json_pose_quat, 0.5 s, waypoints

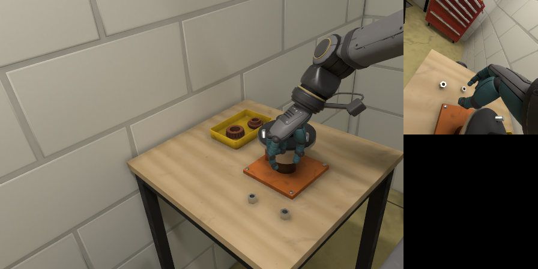R 385 127 107, 0 0 -100, 41 91 0, 21, tips 13 15 105, 13 61 106, 5 37 62. Base. Camera 67 562 504, 69 -52 -51, -65 -75 -12
{"arm": {"position": [0.385, 0.127, 0.107], "rotation": [0.000, 0.207, 0.978, -0.002], "gripper": 0.021, "thumb": [0.013, 0.015, 0.105], "index": [0.013, 0.061, 0.106], "middle": [0.005, 0.037, 0.062]}, "base": [0.000, 0.000, 0.000]}

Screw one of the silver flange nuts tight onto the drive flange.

{"arm": {"position": [0.361, 0.161, 0.052], "rotation": [-0.002, 0.017, 1.000, -0.001], "gripper": 0.013, "thumb": [0.013, 0.021, 0.104], "index": [0.013, 0.056, 0.105], "middle": [0.005, 0.037, 0.063]}}
